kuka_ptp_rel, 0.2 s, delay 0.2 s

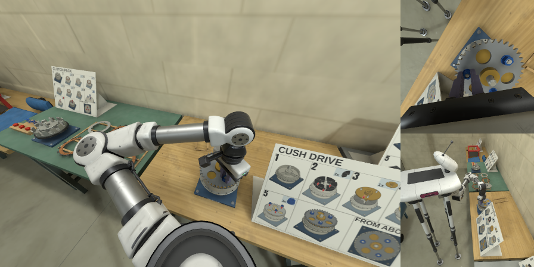R joints -54 94 67 144 70 100 143, 493 -84 987, 0 0 -100, 83 55 0, 16. Torso joints 620. Base. Camera 253 1 1417, 73 1 -68, 1 -100 0

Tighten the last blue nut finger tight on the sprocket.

PTP_REL {A1 0.02, A2 -0.02, A3 0.00, A4 0.01, A5 0.04, A6 0.05, A7 0.21}
GRIP(31.0)
